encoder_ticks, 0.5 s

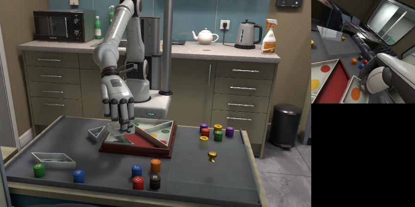R joints 2 12 107 40 35 -79, 685 87 893, 12 6 -99, 85 51 14, 0, tips 22 56 176, 34 74 178, 10 75 177, -14 60 80, -31 59 73. Torso joints 373. Base. Camera 1637 336 1363, -93 -13 -36, -15 99 2
2069,2187,3266,2506,2444,1148,0,22,56,176,34,74,178,10,75,177,-14,60,80,-31,59,73,373,0,0,2048

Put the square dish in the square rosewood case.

2109,2097,3412,2621,2569,841,0,25,84,165,30,60,172,8,63,171,-14,62,79,-30,59,73,373,0,0,2048
